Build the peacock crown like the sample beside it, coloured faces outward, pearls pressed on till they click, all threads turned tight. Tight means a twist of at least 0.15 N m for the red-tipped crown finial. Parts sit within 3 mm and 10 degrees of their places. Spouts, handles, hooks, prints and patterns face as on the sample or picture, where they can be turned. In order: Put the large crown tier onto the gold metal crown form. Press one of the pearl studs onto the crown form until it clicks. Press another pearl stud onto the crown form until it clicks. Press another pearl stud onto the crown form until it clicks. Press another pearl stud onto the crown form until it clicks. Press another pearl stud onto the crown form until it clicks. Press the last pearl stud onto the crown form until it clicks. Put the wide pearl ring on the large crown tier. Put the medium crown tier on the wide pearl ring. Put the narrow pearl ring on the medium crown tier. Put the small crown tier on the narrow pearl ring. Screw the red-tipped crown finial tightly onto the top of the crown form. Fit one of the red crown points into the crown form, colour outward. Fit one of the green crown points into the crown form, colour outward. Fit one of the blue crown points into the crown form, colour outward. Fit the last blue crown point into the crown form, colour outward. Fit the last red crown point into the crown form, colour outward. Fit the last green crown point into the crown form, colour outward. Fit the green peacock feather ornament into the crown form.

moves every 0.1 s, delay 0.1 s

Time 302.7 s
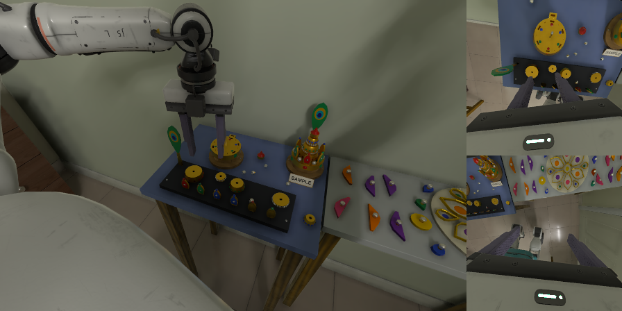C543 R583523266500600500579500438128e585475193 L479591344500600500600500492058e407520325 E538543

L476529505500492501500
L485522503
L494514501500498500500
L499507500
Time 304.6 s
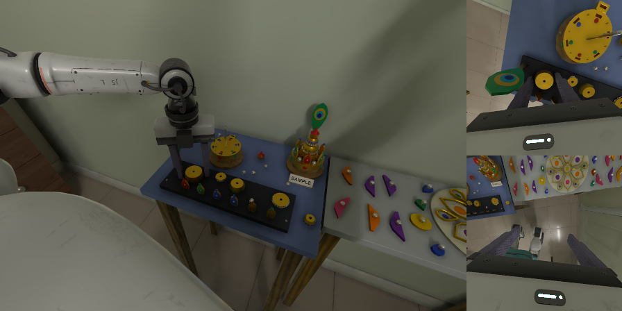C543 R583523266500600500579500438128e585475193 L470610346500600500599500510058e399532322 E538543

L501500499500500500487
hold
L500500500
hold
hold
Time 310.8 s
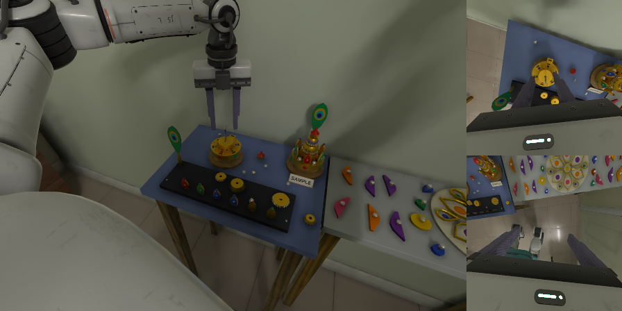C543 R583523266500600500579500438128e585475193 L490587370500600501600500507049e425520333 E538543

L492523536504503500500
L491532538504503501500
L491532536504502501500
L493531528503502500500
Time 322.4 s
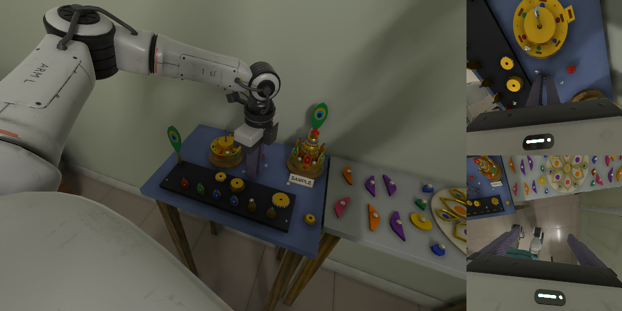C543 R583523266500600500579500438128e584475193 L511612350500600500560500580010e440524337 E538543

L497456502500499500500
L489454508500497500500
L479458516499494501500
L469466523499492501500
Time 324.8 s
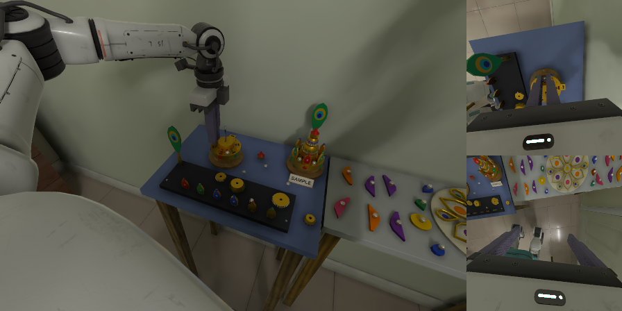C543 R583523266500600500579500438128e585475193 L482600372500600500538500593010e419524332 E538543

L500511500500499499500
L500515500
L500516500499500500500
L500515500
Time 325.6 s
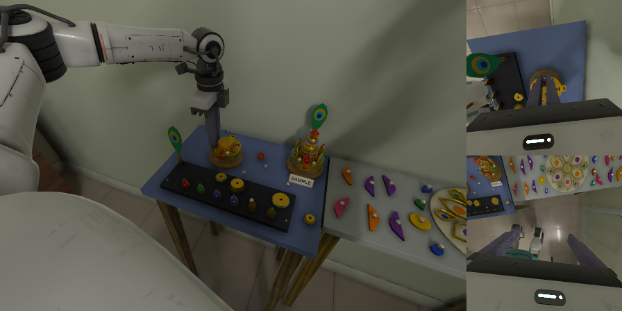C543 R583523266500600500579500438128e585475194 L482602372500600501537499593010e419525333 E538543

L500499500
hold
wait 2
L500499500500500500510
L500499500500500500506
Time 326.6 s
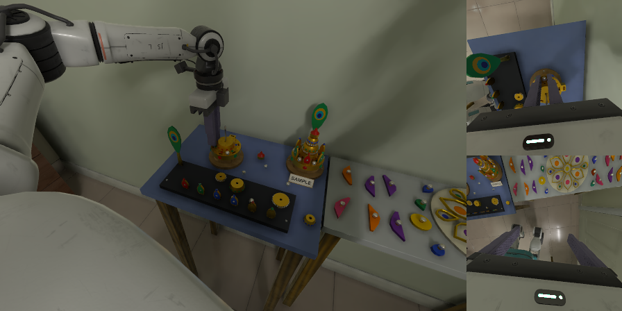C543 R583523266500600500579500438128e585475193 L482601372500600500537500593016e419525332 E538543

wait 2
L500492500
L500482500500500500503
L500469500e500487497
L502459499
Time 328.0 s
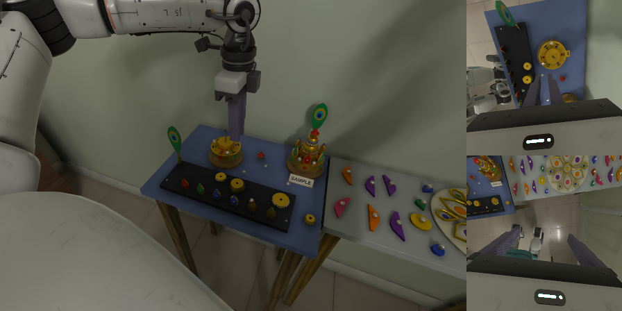C543 R583523266500600500579500438128e585475193 L499584355500600500537500593019e429515332 E538543

L505543494
L501538499
L500527501
L500516500
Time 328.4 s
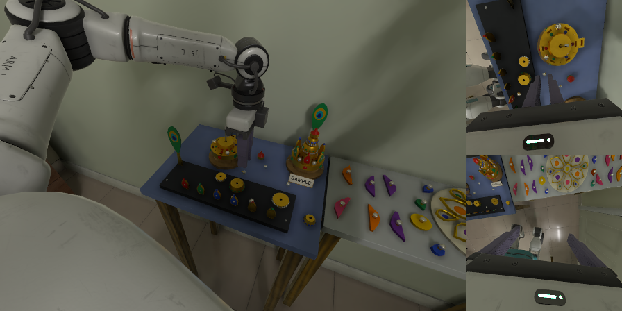C543 R583523266500600500579500438128e585475193 L504602350500600500537500593019e432521335 E538543

L500506500
L500502500
hold
hold
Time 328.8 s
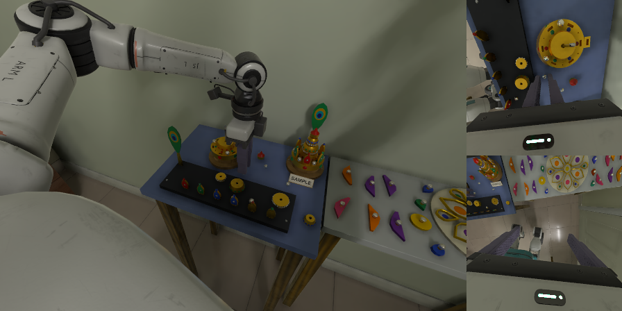C543 R583523266500600500579500438128e585475193 L504608350500600500537500593019e432523335 E538543

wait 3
L500506500e502498500
L500512500
L500512500
L500508500
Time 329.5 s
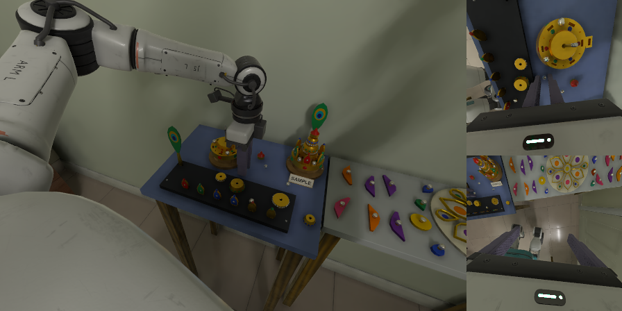C543 R583523266500600500579500438128e585475193 L504611350500600500537500593019e433523336 E538543

L500504500
hold
hold
L500500500500500500481
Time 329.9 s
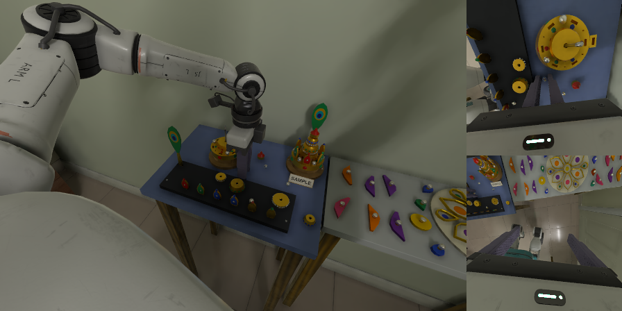C543 R583523266500600500579500438128e585475193 L504613350500600500537500593019e433524336 E538543

hold
hold
hold
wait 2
L500491500
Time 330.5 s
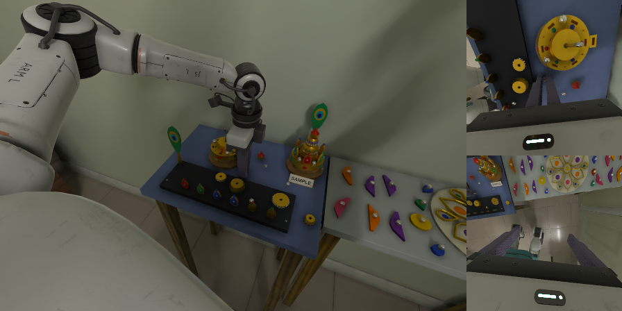C543 R583523266500600500579500438128e585475193 L504613350500600500537500593010e433524336 E538543

L500481501
L498469508
L495463517
L491471527
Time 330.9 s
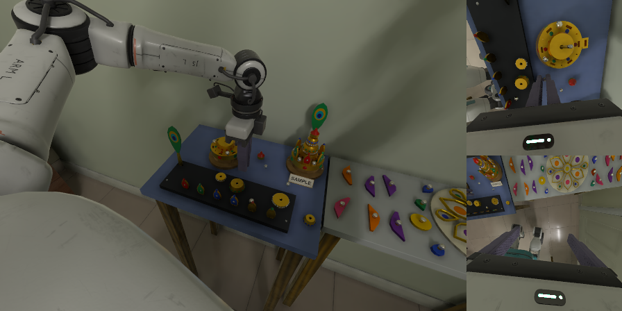C543 R583523266500600500579500438128e585475193 L504605352500600500537500593010e432522335 E538543

L490484532
L492498524
L496507512
L499506504
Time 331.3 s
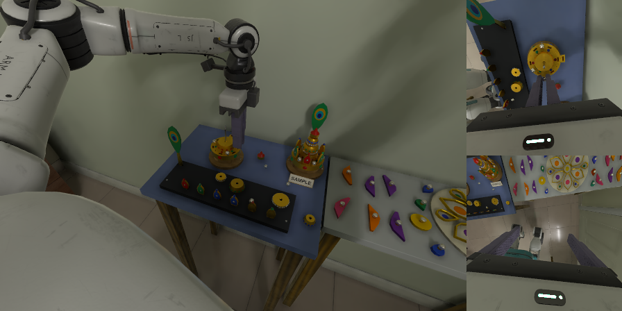C543 R583523266500600500579500438128e585475193 L500597363500600499537501593010e431521335 E538543

L500502501
L500501500
hold
hold
hold
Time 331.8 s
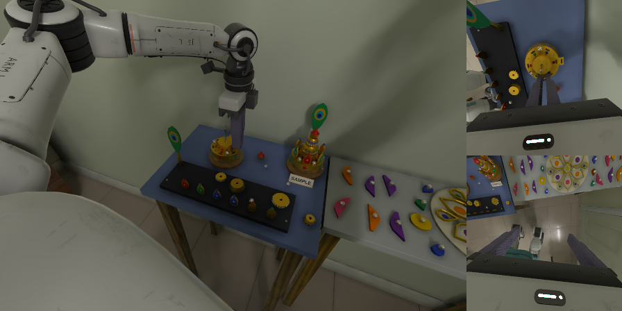C543 R583523266500600500579500438128e585475193 L500599364500600500537500593010e431521335 E538543

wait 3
L500503500
L501506500
L500509500
L500511500
L500511500e501500500
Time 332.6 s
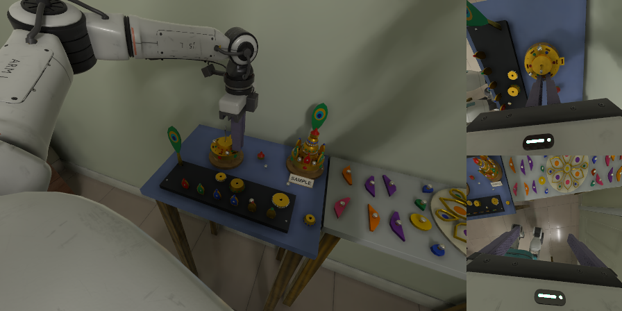C543 R583523266500600500579500438128e585475193 L500601364500600500537500593010e431522335 E538543

L500515500
hold
hold
L500515500
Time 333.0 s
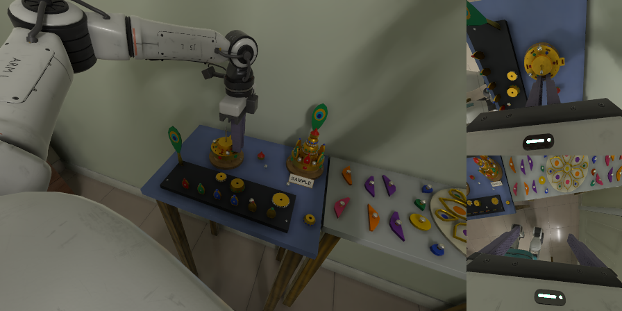C543 R583523266500600500579500438128e585475194 L500602365500600500537499593010e432522336 E538543

hold
L500513500
L500507500
L500500500
L500499500500501500500
hold
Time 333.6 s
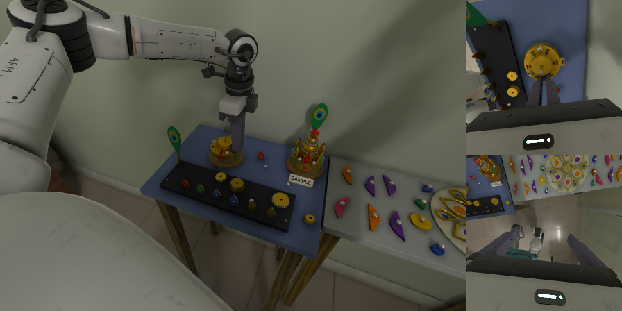C543 R583523266500600500579500438128e585475193 L500602365500600500537500593010e432522335 E538543

hold
hold
L500499500500500500510
L500499500500500500506
hold
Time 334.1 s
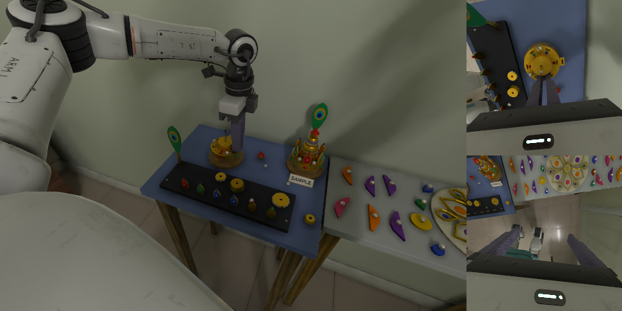C543 R583523266500600500579500438128e585475193 L500602364500600500538500593010e432521335 E538543

hold
hold
hold
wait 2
L500492500
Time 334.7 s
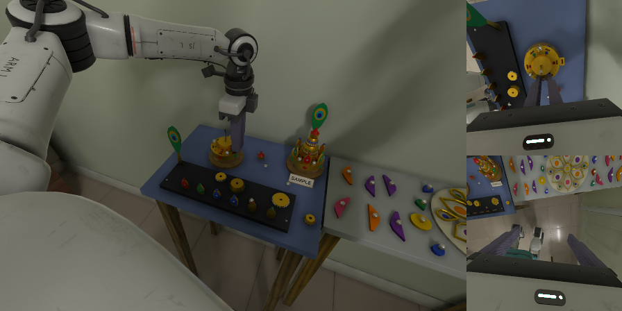C543 R583523266500600500579500438128e585475193 L500601364500600500538500593016e432521335 E538543

L503486499500502500503
L515487495500512500500
L528493490500525500500
L536502486500533500500
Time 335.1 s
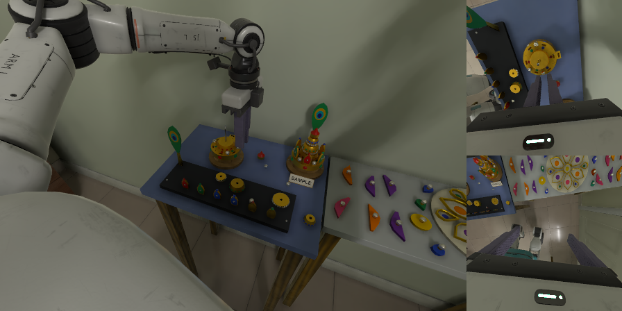C543 R583523266500600500579500438128e585475193 L503597364500600500545500589016e434520335 E538543

L539510485500535500500
L531520488500529500500
L521526492500519500500e521509502
L510523496500509500500e511506501
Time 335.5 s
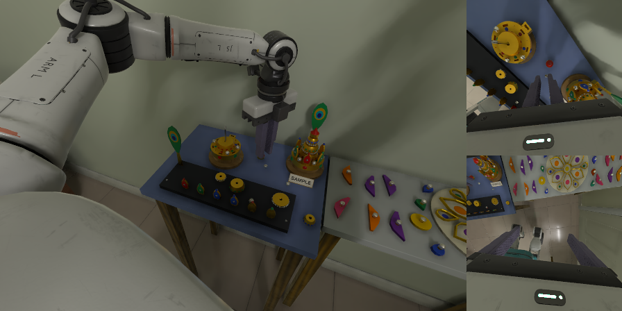C543 R583523266500600500579500438128e584475193 L519603357500600500583501555019e447522337 E538543

L503515499500503500500
L500507500
hold
hold
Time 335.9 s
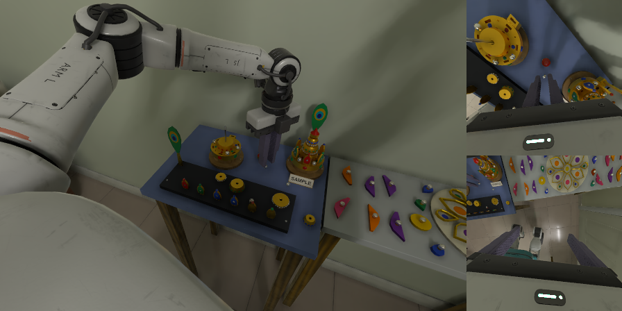C543 R583523266500600500579500438128e585475193 L520609357499600500586501551019e450525337 E538543

hold
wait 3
L500506501
L500512501
L500513500
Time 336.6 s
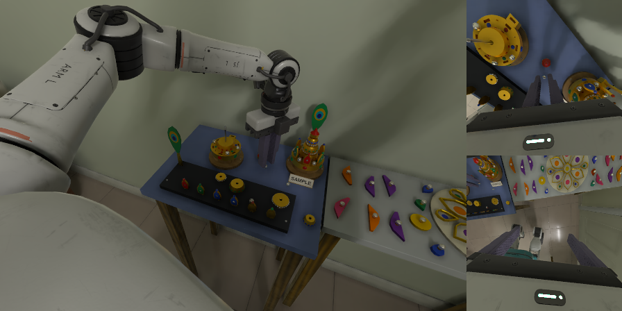C543 R583523266500600500579500438128e585475193 L520609357500600500586500551019e450525337 E538543

L500509500501500499500
hold
L500501500500500500500
hold
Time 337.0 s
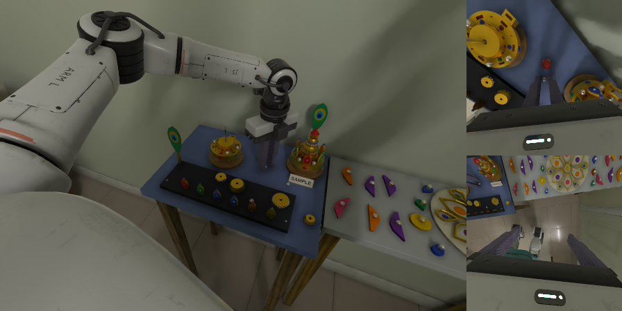C543 R583523266500600500579500438128e585475193 L520613357500600500586499551019e450527337 E538543

L500500500500500500481
hold
L500500500
hold
hold
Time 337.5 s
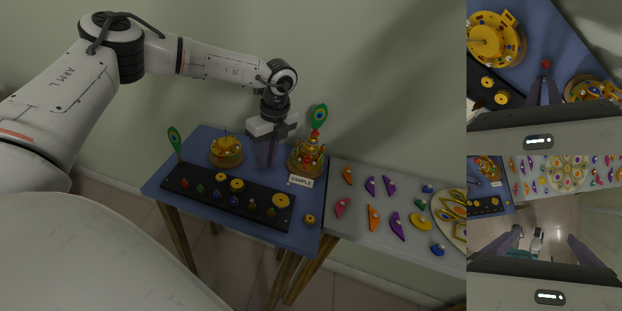C543 R583523266500600500579500438128e585475193 L520613357500600500586500551011e450527337 E538543

hold
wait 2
L500492500
L499483501
L494471504500502500500
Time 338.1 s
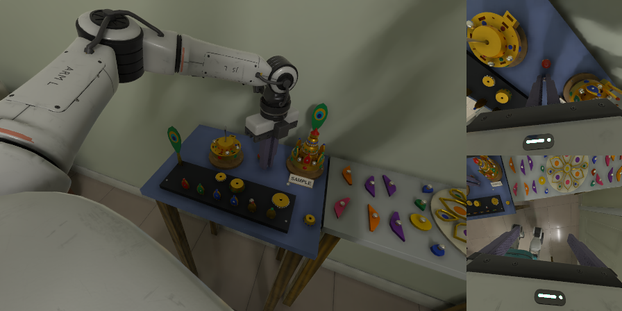C543 R583523266500600500579500438128e585475193 L520611357500600501586499551010e450526337 E538543

L486463509500505500500
L476463515499509500500
L469468520499512501500
L467470523500512501500
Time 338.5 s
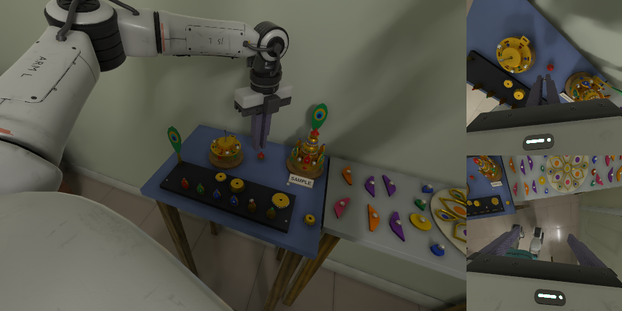C543 R583523266500600500579500438128e585475193 L512596362501600500591499542010e443521336 E538543

L466470523500512500500e478491495
L466470523500512500500
L466475523500512501500
L472499519500511501500
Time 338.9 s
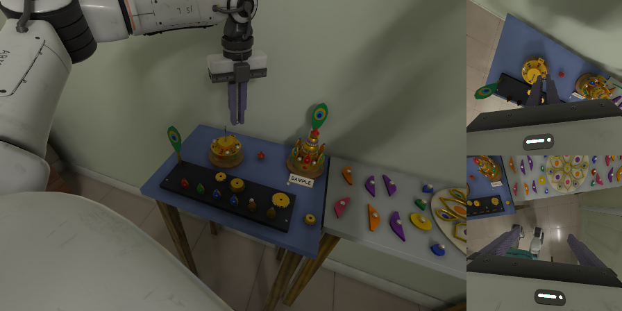C543 R583523266500600500579500438128e585475193 L499584371501600500597499526010e433518334 E538543

L479524515501508501500
L488537509501504501500
L497537502
L500527500
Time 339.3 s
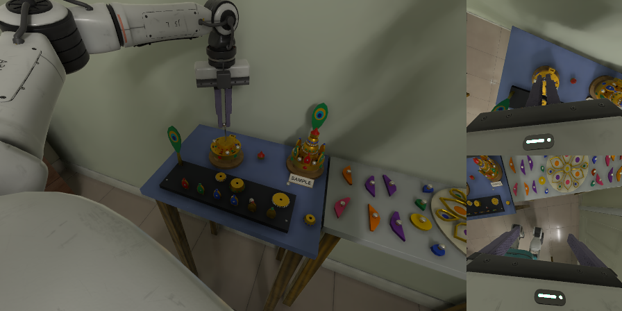C543 R583523266500600500579500438128e585475193 L490593378500600500599500514010e428522334 E538543

L501516500
L501507500
hold
hold
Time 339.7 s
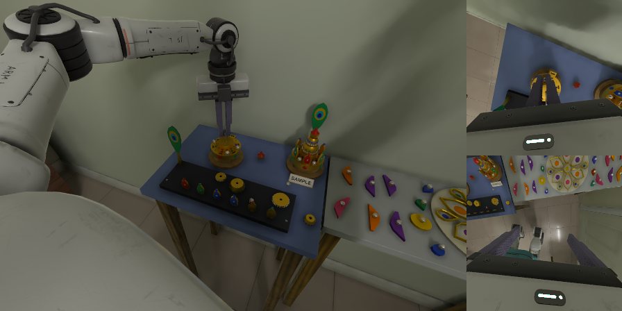C543 R583523266500600500579500438128e585475193 L490599377500600500599500514010e428525335 E538543

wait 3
L499503500
L499507500
L500510500
L500511500
L500511500e501499500
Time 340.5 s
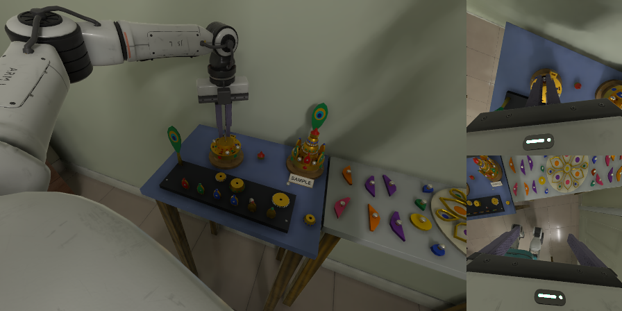C543 R583523266500600500579500438128e585475193 L490601377500600500599500514010e428526335 E538543

L500515500e501500500
Le501505501
L500515500
hold
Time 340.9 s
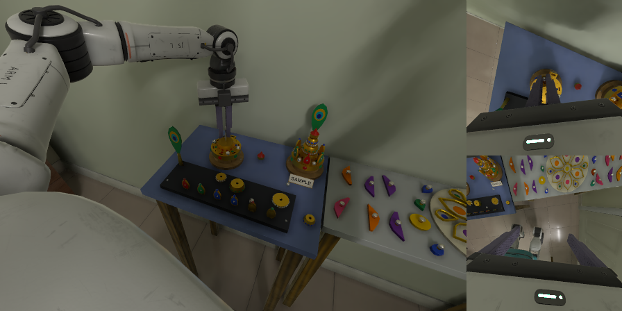C543 R583523266500600500579500438128e585475194 L490602378500600501599500514010e428526336 E538543

hold
L500507500
L500500500
L500499500
hold
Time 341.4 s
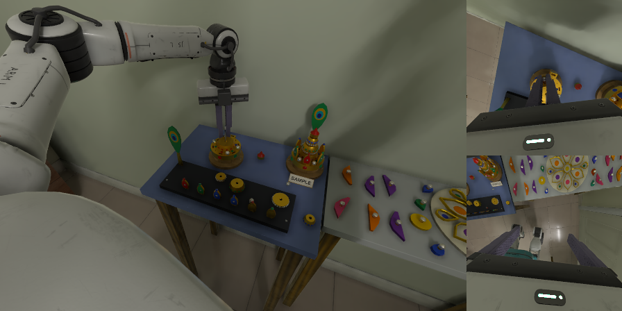C543 R583523266500600500579500438128e585475193 L490602377500600500599500514010e428526335 E538543

hold
hold
L500499500500500500510
L500499500500500500506
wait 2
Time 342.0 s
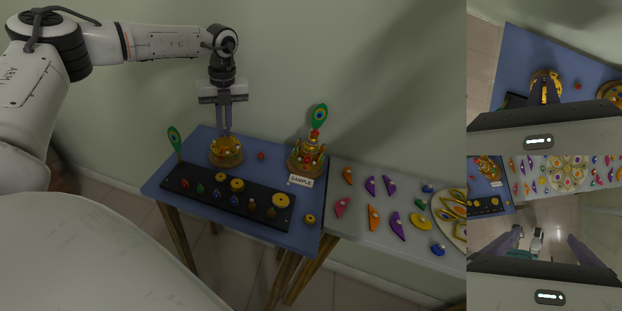C543 R583523266500600500579500438128e585475193 L490602377500600500599500514010e428526335 E538543

hold
hold
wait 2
L500491500
L500481500500500500503
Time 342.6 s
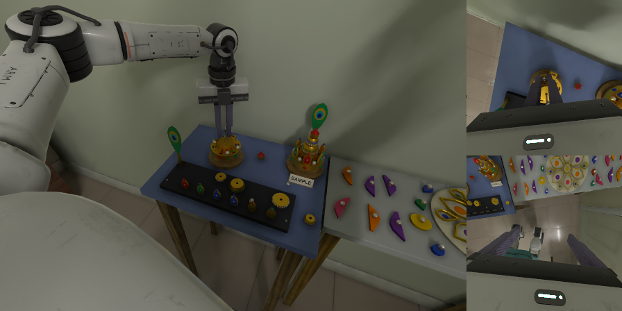C543 R583523266500600500579500438128e585475193 L490601377500600500599500514016e428526335 E538543

L501466500
L502456497500501500500
L513461488500506500500e507482497
L524474479499511500500
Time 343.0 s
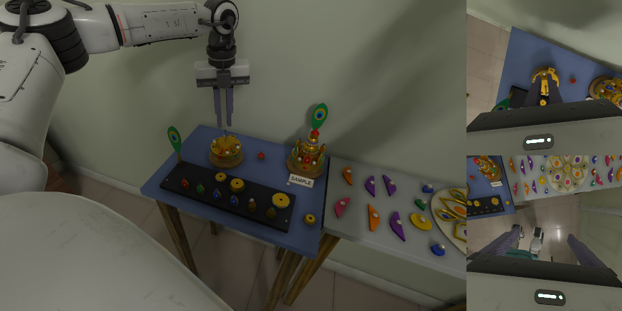C543 R583523266500600500579500438128e585475193 L490587377500600500599500514016e428521334 E538543

L532494472499514501500
L536512468500515500500
L537520467500516500500
L538520468500516500500
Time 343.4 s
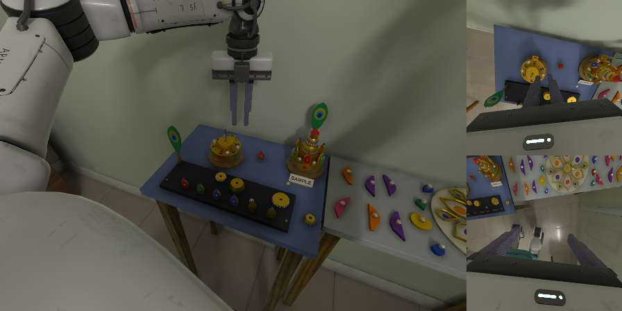C543 R583523266500600500579500438128e584475193 L503583366500600500600500494019e435518334 E538543

L538520468500516500500e528502503
L537520467500516499500e527500501
L537520467499516499500
L535522469499515500500
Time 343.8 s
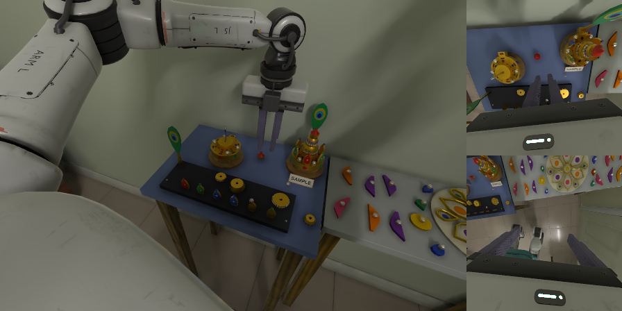C543 R583523266500600500579500438128e585475193 L520592351500600501595500469019e447519336 E538543

L528526476500512500500
L519530483500508499500
L510525492500504499500
L503516498
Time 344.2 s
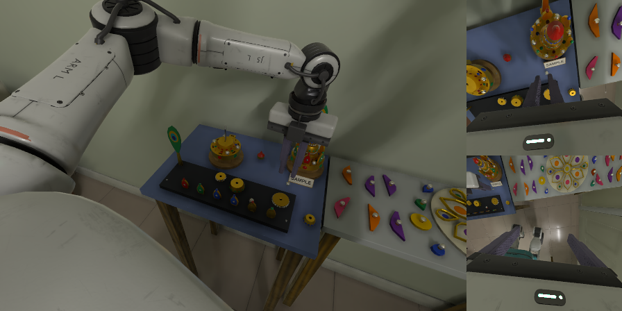C543 R583523266500600500579500438128e584475193 L532604340500600500588500452019e459523336 E538543

L500508500
hold
L500500500
hold
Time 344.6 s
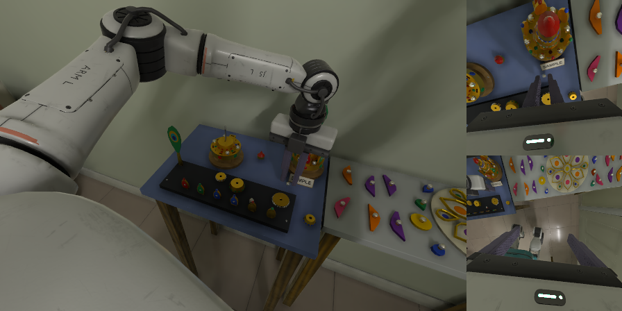C543 R583523266500600500579500438128e585475193 L533608339500600500587500451019e460525336 E538543

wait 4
L500506500
L500512501
L499513500
L500509500
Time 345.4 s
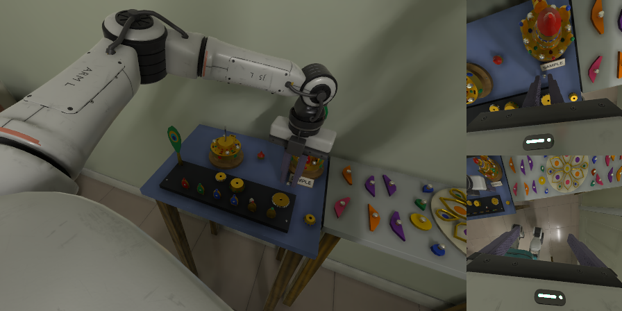C543 R583523266500600500579500438128e585475193 L533611340500600500587500451019e460527336 E538543

hold
L500501500500501500500
L500500500500501500481
hold
